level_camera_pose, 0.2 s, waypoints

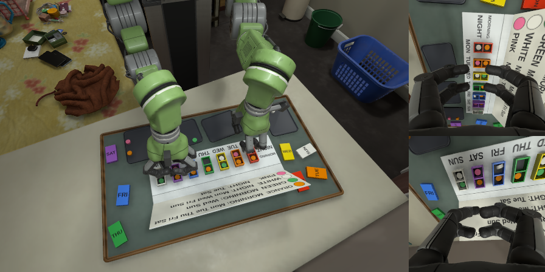R -84 547 195, -2 97 -23, 99 5 11, 0, tips 0 -1 146, 18 12 109, -18 11 109, -18 -11 109. L 120 541 298, 0 100 1, 27 1 -96, 25, tips 18 21 130, 18 -20 131, -18 -20 131, -18 20 130. Base. Camera 666, 0 87 49, 100 0 0
R479637299498597477599505511000t500500500i500500500m500500500r500500500 L530635325500600501527501404025t500500500i500500500m500500500r500500500 B500500500

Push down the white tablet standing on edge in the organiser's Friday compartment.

R484642306489599500594510468000t500501500i500500501
